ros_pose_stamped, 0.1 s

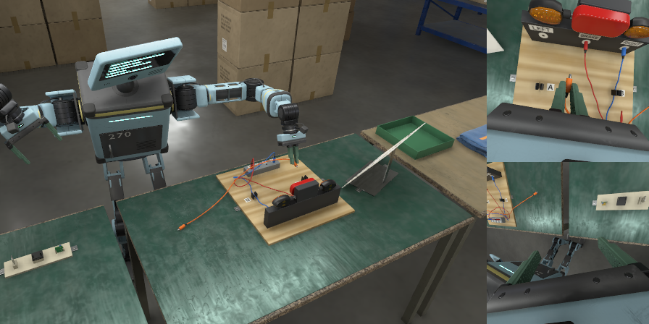R 418 -306 1165, 4 41 -91, 35 -86 -37, 110. L 463 616 947, 49 0 -87, 2 -100 1, 10. Base. Camera 1623 -102 1897, -75 31 -58, 36 93 4
right_pose: {position: {x: 0.4176, y: -0.3057, z: 1.1648}, orientation: {x: -0.963, y: -0.168, z: -0.058, w: 0.200}}
right_gripper: {position: 0.1100}
left_pose: {position: {x: 0.4632, y: 0.6158, z: 0.9474}, orientation: {x: 0.968, y: 0.010, z: 0.252, w: 0.001}}
left_gripper: {position: 0.0104}
base: {forward: 0.0000, left: 0.0000, turn_left: 0.000}

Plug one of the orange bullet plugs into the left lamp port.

right_pose: {position: {x: 0.4179, y: -0.3055, z: 1.1650}, orientation: {x: -0.963, y: -0.168, z: -0.058, w: 0.200}}
left_pose: {position: {x: 0.4936, y: 0.6561, z: 0.9116}, orientation: {x: 0.966, y: 0.035, z: 0.256, w: -0.008}}
left_gripper: {position: 0.0000}
base: {forward: 0.0001, left: 0.0000, turn_left: 0.000}
